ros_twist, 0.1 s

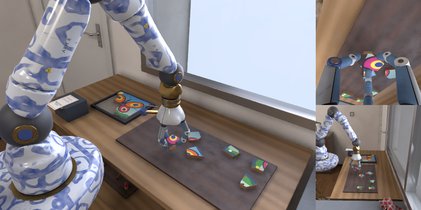R 432 -122 64, 0 0 -100, 100 9 0, 44, tips 0 -29 147, 26 15 146, -27 15 146. Base. Camera -54 -512 576, 64 58 -51, 67 -74 -2

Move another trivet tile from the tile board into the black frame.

twist: {linear: {x: 0.055, y: 0.285, z: 0.005}, angular: {x: 0.04, y: 0.01, z: 1.07}}
gripper: {position: 0.029}
thumb: {thumb_x: 0.000, thumb_y: 0.000, thumb_z: 0.000}
index: {index_x: 0.000, index_y: 0.000, index_z: 0.000}
middle: {middle_x: 0.000, middle_y: 0.000, middle_z: 0.000}
cmd_vel: {linear: {x: 0.000, y: 0.000}, angular: {z: 0.00}}
